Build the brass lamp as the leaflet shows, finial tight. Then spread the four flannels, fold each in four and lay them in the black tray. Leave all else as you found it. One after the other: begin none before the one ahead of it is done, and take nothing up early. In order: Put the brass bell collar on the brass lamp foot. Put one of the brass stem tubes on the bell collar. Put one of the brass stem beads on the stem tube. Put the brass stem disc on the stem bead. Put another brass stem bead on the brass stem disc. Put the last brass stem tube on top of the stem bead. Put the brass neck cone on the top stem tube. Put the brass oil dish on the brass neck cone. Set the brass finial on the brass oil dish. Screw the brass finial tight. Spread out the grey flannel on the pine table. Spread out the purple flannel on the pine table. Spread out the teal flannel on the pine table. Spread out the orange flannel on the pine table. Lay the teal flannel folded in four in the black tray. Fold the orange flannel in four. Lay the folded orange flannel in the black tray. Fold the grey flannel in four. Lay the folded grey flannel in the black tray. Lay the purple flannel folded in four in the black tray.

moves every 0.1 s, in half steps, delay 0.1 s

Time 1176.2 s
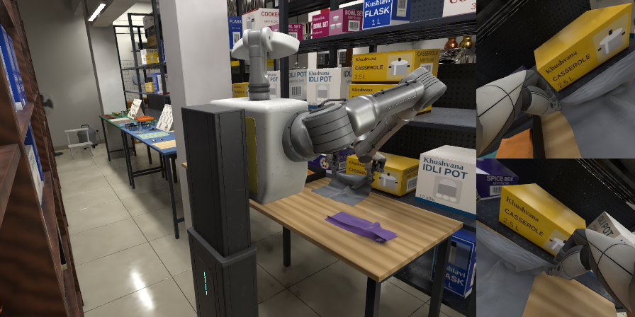C516 R643625568502600507584495554000t517541636i519553635m507549568r489547560e635522479 L612630613507600498416505446000t519447633i517434635m507451567r489453560e504556624

R487472490497500503500t503526490 L486474491497500503500t501486494
R484466487496500506500t503526490e491464499 L481468490498500505500t501486494
R483464485496500506500t503526490 L479466489497500508500t501486494
R483464485496500506500t503526490 L479468489496500506500t501486494
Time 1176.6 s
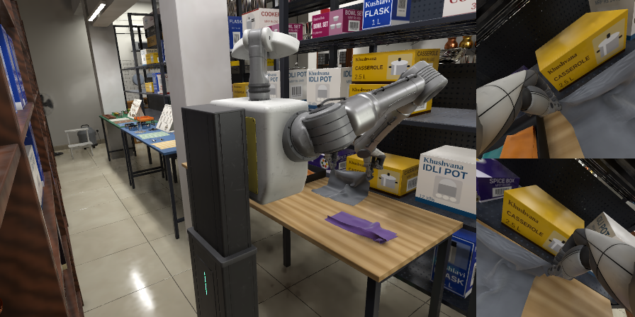C516 R640619567498600505584499554000t517541636i519553635m507549568r489547560e633514478 L609624612504600496416501446000t519447633i517434635m507451567r489453560e501551625

R485464484496500506500t503526490 L480468488496500506500t501486494
R483466485496500506500t503526490 L481468490497500508500t501486494
R481466486496500506500t503526490 L480468488498500507500t501486494
R483466483496500506500t503526490e490468496 L478468487498500505500t501486494
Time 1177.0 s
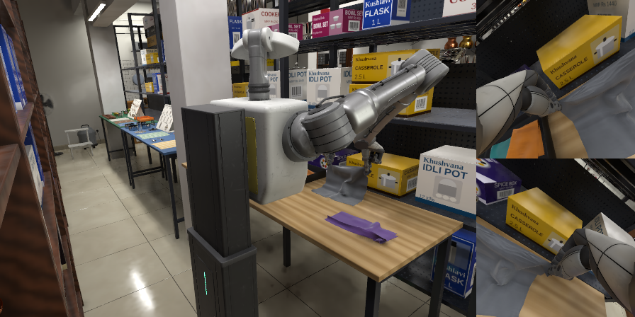C516 R636612564494600502584504554000t517541636i519553635m507549568r489547560e632507476 L605617610499600493416496447000t519447633i517434635m507451567r489453560e499545625

R483466483498500505500t503526490e490468496 L478468487496500506500t501486494
R480468482498500505500t503526490 L478468487496500506500t501486494
R482468481496500506500t503526490 L480470487498498505500t501486494
R483470483496500506500t503526490 L480470488498500505500t501486494
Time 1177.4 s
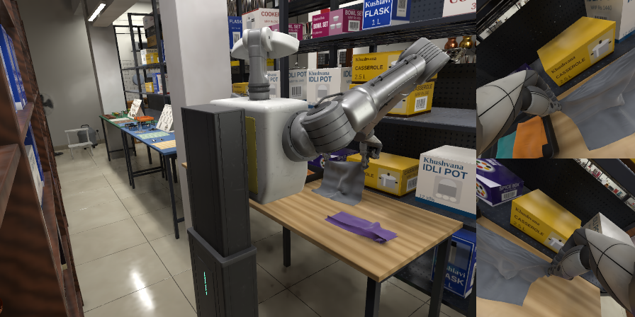C516 R632605561490599500584509554000t517541636i519553635m507549568r489547560e630500474 L600611607496599491416492447000t519447633i517434635m507451567r489453560e496540626

R486474486t503525490 L484476491498500505500t501486494
R489482489497500503500t503525490 L487484494500500504500t501486494
R497490493t503525490 Lt501486494
Rt503525490 L497496499t501486494
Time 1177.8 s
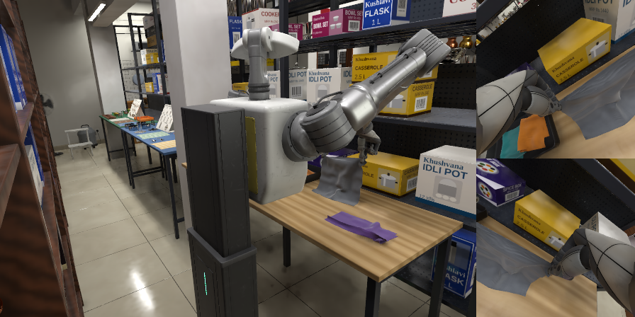C516 R629600559487599498583512554000t517541636i519553635m507549568r489547560e629496472 L597607605493599489416489447000t519447633i517433635m507451567r489453560e495537626

Rt503525490 Lt501486494
R500498496t503525490 Lt501486494
Rt503525490 Lt501486494
Rt503525490 Lt501486494
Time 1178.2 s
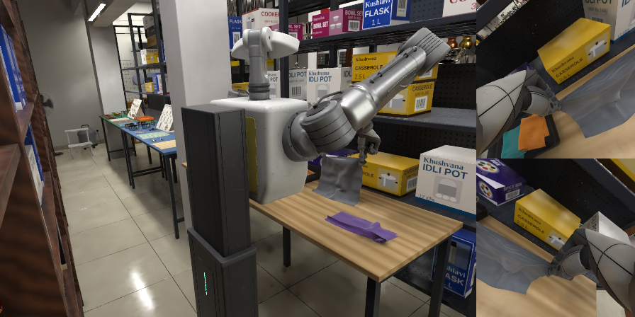C516 R629600559487599497583512554000t517541636i519553635m507549568r489547560e629496472 L597606605493599489416488447000t519447633i517433635m507451567r489453560e495537626

Rt503525490 Lt501486494
R503500497t503525490 L500500500t501486494
R506504500t503525490 L503504501t501486494
R509510501501500497500t503525490 L509510505502498499500t501486494
R515516505503500497500t503525490 L512518508503498497500t501486494
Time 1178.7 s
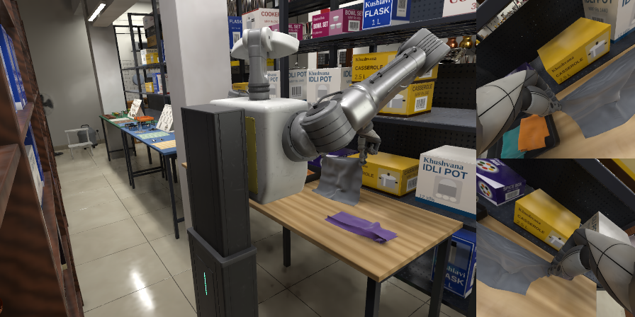C516 R630601559488599498583512554000t517541636i519553635m507549568r489547560e629497473 L598608606493599489416489447000t519447633i517433635m507451567r489453560e495538626

R518522508505500496500t503525490 L514522509503500497500t501486494
R518524508504500494500t503525490 L517522510503500497500t501486494
R520522507t503525490e505526513 L517524510504500494500t501486494e514516499
R520522507503502497500t503526490e505526513 L515524511t501486494e514518499
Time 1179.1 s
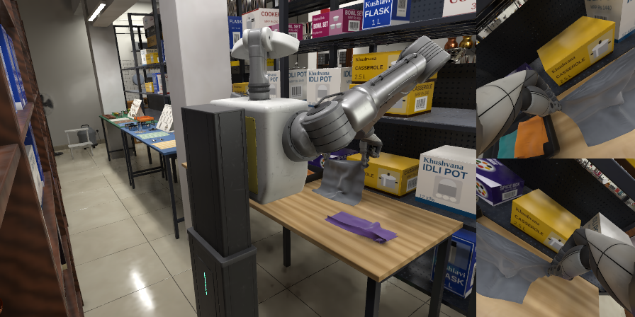C516 R634606562491600499584508554000t517541636i519553635m507549568r489547560e631502475 L602613608496600491416492447000t519447633i517433635m507451567r489453560e498541626

R518522508504502494500t503526490e506528510 L515522511505500496500t501486494e514522499
R517526506504500494500t503526490e506530510 L518524512505498496500t501486494
R520524507505500496500t503525490 L517524510502498495500t501486494
R518522508503500497500t503526490 L515524511502500495500t501486494
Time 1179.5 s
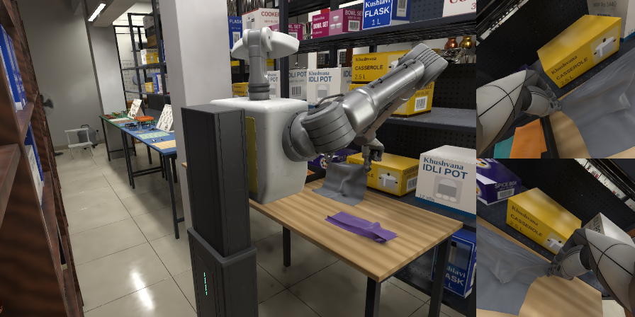C516 R638611565494600502584504554000t517541636i519553635m507549568r489547560e632507477 L606618611499600493416496446000t519447633i517433635m507451567r489453560e500546625

R517524506503500497500t503526490 L515524511505500496500t501486494
R517524506505500496500t503526490 L515524511505500496500t501486494
R517526506504500494500t503526490 L516524509503500497500t501486494
R517526506504500494500t503526490 L514524509504498494500t501486494
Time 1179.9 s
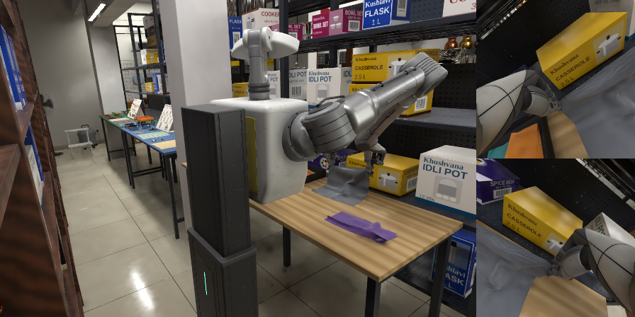C516 R642617567497600504584501554000t517541636i519553635m507549568r489547560e633514478 L609623613502600495415499447000t519447633i517433635m507451567r489453560e502550625

R517526506506500493500t503526490 L514526509506498493500t501486494
R516526507505500491500t503526490 L512526508505500491500t501486494
R513526506505500491500t503526490 L512524508507500491500t501486494
R510520503506500493500t503526490e503532507 L509520505505500491500t501486494
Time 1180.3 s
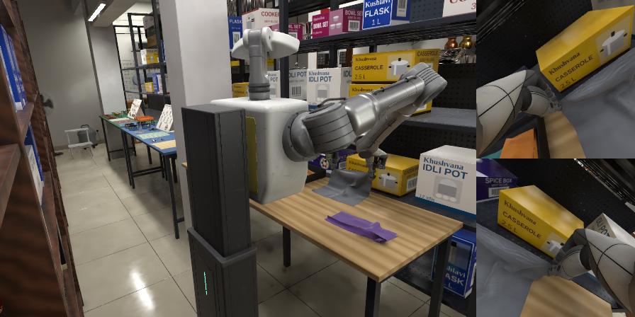C516 R645623569502600507584495554000t517541636i519553635m507549568r489547560e635521480 L613629615508600498416506447000t519447633i517434635m507451567r489453560e503556624

R508514499504500494500t503526490e502524506 L506514504504500494500t501486494
R506506498503500497500t503526490e501516504 L503506501t501486494
Rt503526490e501510502 Lt501486494
Rt503526490 Lt501486494
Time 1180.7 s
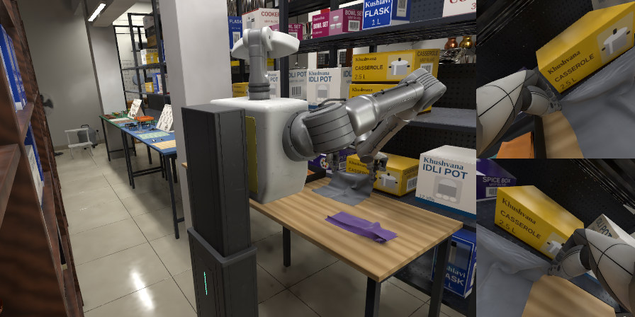C516 R646625570505600509584492554000t517541636i519553635m507549568r489547560e635523480 L614631616510600500416508447000t519447633i517434635m507451567r489453560e503559624

Rt503526490 Lt501486494
Rt503526490 Lt501486494
R499498496t503526490 Lt501486494
R496498495499500496500t503526490 L494498496500500496500t501486494
R493500492496502491500t503526490 L489496494501500491500t501486494
R490500491494502485500t503526490 L479498491499500487500t501486494
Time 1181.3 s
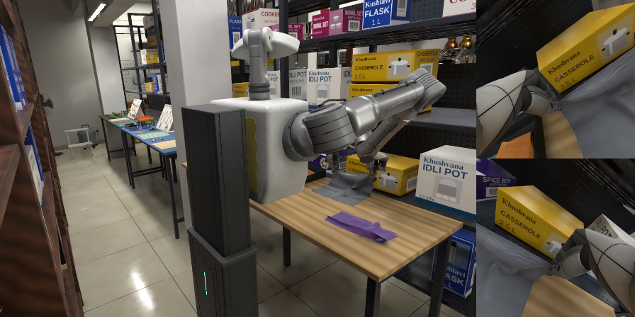C516 R646625569507599508584490554000t517541636i519553635m507549568r489547560e634523481 L613630616512599500416510447000t519447633i517434635m507451567r489453560e501560624

R486500491493502481500t503526490 L476498488499500486500t501486494
R483504490492502480500t503526490 L475502486500500485500t501486494
R480510488494502479500t503526490e474506538 L477508485502502484500t501486494e466524496
R480516487496504478500t503527490e477516535 L477512485502502484500t501486494
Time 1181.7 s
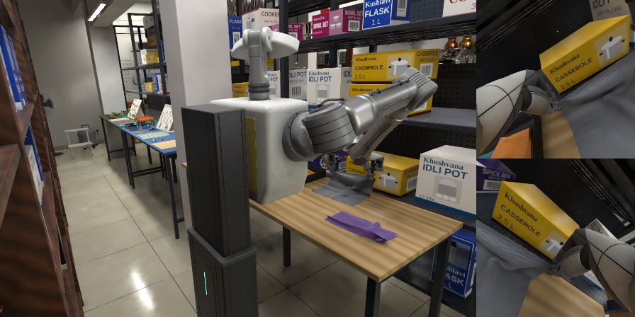C516 R643625568520598502583482553000t517540636i519553635m507549568r489547560e630523488 L609630613523597499417519447000t519447633i517434635m507451567r489453560e492564623

R478518483496504480500t503527490e491536521 L477514485503500486500t501486494
R473518481500502485500t503526490e501542508 L477514485504500490500t501485493
R473512481504500488500t503526490e500532506 L478510483506500489500t501485493
R472512479505500491500t503526490 L478508483506500489500t501485494
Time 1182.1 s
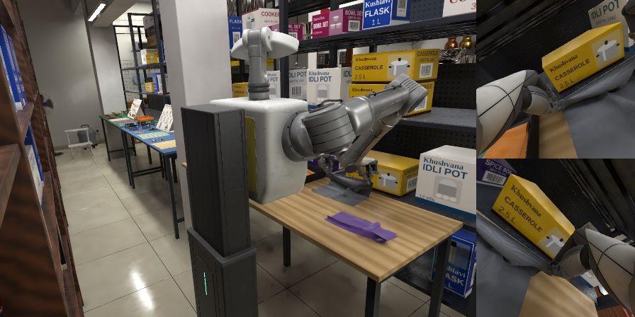C516 R639629565533594501580471552000t517541636i519553635m507549568r489547560e629529490 L605633611532595502419528448000t519447633i517434635m507451567r489453560e485570622

R472510479505500491500t503526490 L476508484505500491500t501485494
R473510481505500491500t503526490e501536502 L476510484505500491500t501485494
R473514481507500491500t503526490e507550495 L477510485505500491500t501486493
R477514479507500491500t503526490e504544499 L479512485505500491500t501486493e489510494
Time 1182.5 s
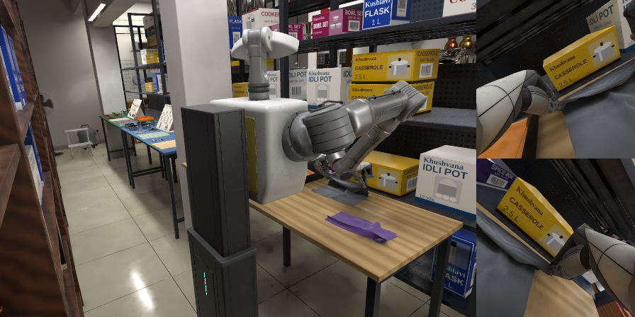C516 R633632561540592505578464551000t517541636i519553635m507549568r489547560e629536490 L600635608538592506421536450000t519447633i517434635m507451567r489453560e479576620

R477516481506500489500t503526490e496536506 L480512482507500491500t501485493e477528485
R476520482506500489500t503526490e499548503 L479514485507500491500t501485494e471540481
R474518482507500491500t503526490e502556495 L478514487506500489500t501485494e474534482
R476518482505500491500t503526490e497548499 L480516487506500489500t501485494
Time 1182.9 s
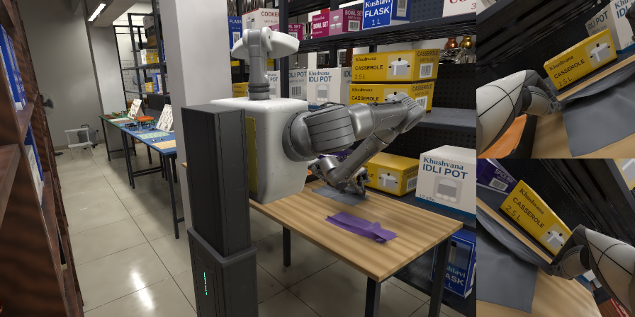C516 R628635558547588509575455549000t517541636i519553635m507549568r489547560e629546490 L596638605545589510424544452000t519447633i517434635m507451567r489453560e474581617

R478520483505500491500t503526490e491540506 L481516486505500491500t501485493
R479522485505500491500t503526490 L481518486506500493500t501485493
R481522486504500494500t503526490e492544501 L482516488506500493500t501485493
R486518486502500495500t503526490e500544489 L487512490504500494500t501485493
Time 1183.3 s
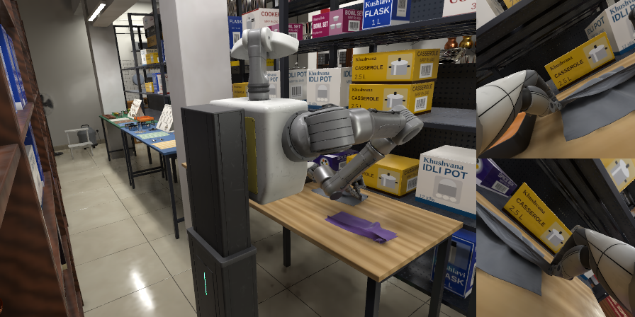C516 R623640555552585513572449547000t517541636i519553635m507549568r489547560e628554491 L592642602550585514427550454000t519447633i517434635m507451567r489453560e469587614

R489512489503500497500t503526490e499536492 L490508491502500495500t501485494
R495506493t503526490e499520496 Lt501485494
Rt503526490 Lt501485494
Rt503526490 Lt501485493
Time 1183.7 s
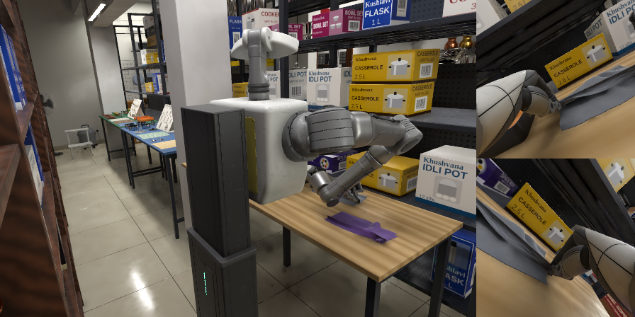C516 R621642554553584514571447546000t517541636i519553635m507549568r489547560e628559490 L590643601553584515429553454000t519447633i517434635m507451567r489453560e468589612

Rt503526490 Lt501485493
Rt503526490 L499498498t501485493
Rt503525490i503481491 Lt501486494
Rt502516494i502491496m500499503r500499503 Lt500496498i502510497m500500502r500502503
R499498496t500499498i499508500m500499506r500499505 Lt497513500i500500499m500501504r500503507
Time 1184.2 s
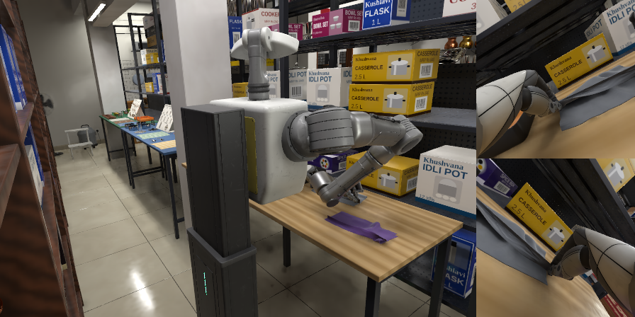C516 R621642554553584514571447546000t517541636i519553635m507548568r489547561e628559489 L590643601553584515429553454000t519447633i517434635m507451568r489453561e468589612

Rt498489499i497519501m500499511r500497509 L499496498t496522501i499494501m500501511r500501508
Rt498488499i496520500m500499509r500499506 Lt496523501i499492501m500501507r500501506
Rm500500506r500499505 Li499494501r500501505
Ri499505500r500499503 Lt499506500m500500502
